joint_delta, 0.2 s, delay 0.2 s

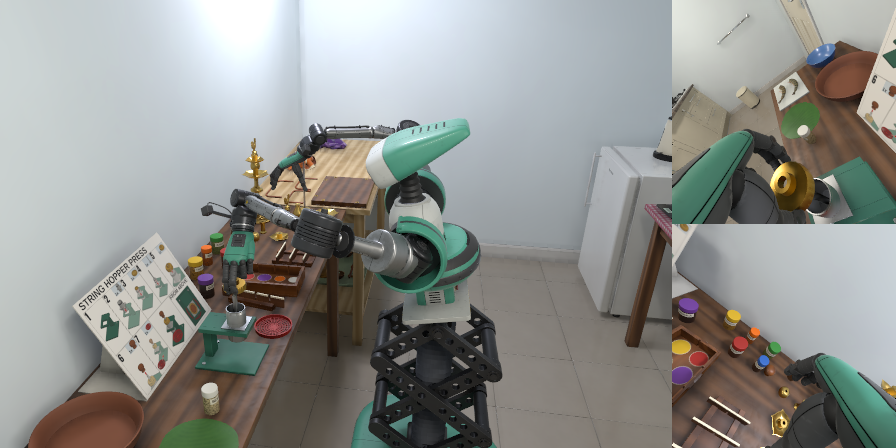R joints 3 114 22 111 98 -61 32, 515 -338 1066, 0 0 -100, 100 0 0, 96, tips 15 -12 123, 21 106 124, 4 106 125, -13 107 122, -28 104 102. L joints 139 41 -120 98 93 -113 140, 507 275 1021, 1 2 -100, 10 -99 -1, 52, tips 15 -11 124, 24 -79 125, 6 -78 125, -10 -42 56, -22 -42 51. Torso joints 192. Base. Camera 33 1463 1748, 16 -90 -41, -99 -17 0

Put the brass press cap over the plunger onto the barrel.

R501499500501500500500500 L491486466503502535514485t502477496i499512498m500510498r500500500l501500500 B500500500
